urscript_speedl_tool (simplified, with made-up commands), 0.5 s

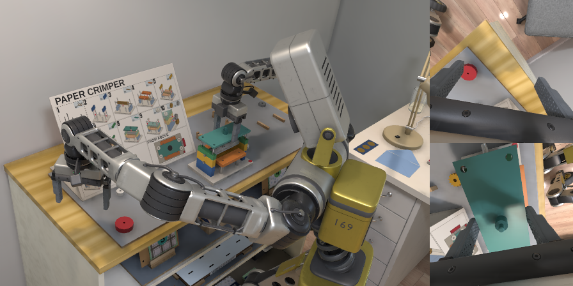R 125 865 1336, -1 100 0, 69 0 -72, 71. L -245 847 935, 0 100 0, -99 0 11, 110. Base. Camera 1016, 6 56 82, 99 -10 0

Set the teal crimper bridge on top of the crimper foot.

right: speedl(in_tool([0.006, -0.006, 0.040, 0.00, 0.00, 0.00]), a=5)
right: rq_move(114)
left: speedl(in_tool([0.000, 0.000, 0.000, 0.00, 0.00, 0.00]), a=5)
left: rq_move(0)
set_base([0.000, 0.000, 0.000])
